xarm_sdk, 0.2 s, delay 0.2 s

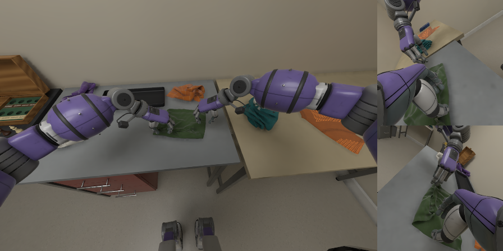R 484 -111 882, -1 0 -100, 26 96 0, 34, tips 15 22 124, 24 71 125, 7 72 125, -10 40 66. L 458 81 864, -1 0 -100, -10 100 0, 35, tips 15 -22 124, 24 -72 125, 6 -72 125, -10 -40 66. Base. Head -5 55. Camera 142 -6 1342, 57 -5 -82, -9 -100 0
right.set_servo_cartesian([484.1, -111.0, 882.2, -179.8, -0.8, 164.7])
right.set_gripper_position(299)
right.move_thumb(15.2, 22.4, 124.1)
right.move_index(23.7, 70.9, 125.3)
right.move_middle(6.6, 71.5, 125.1)
right.move_ring(-9.9, 40.3, 66.0)
left.set_servo_cartesian([457.5, 81.4, 864.5, 179.7, -0.8, -174.5])
left.set_gripper_position(308)
left.move_thumb(15.3, -22.0, 124.4)
left.move_index(23.9, -71.7, 125.2)
left.move_middle(6.0, -71.7, 125.3)
left.move_ring(-9.9, -40.4, 66.0)
base.move(0.0, 0.0, 0.0)
head.move(-4.9, 54.9)

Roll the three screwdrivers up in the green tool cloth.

right.set_servo_cartesian([505.4, -121.5, 882.0, -180.0, -0.1, 164.7])
right.set_gripper_position(300)
right.move_thumb(15.3, 22.8, 124.1)
right.move_index(23.6, 71.0, 125.3)
right.move_middle(6.6, 71.1, 125.0)
right.move_ring(-9.9, 40.2, 65.7)
left.set_servo_cartesian([453.0, 67.3, 839.0, 179.8, -0.1, -177.5])
left.move_thumb(15.4, -22.3, 124.4)
left.move_index(23.8, -71.3, 125.2)
left.move_middle(5.9, -71.2, 125.3)
left.move_ring(-9.9, -40.3, 65.7)
base.move(0.0, -0.1, 0.0)
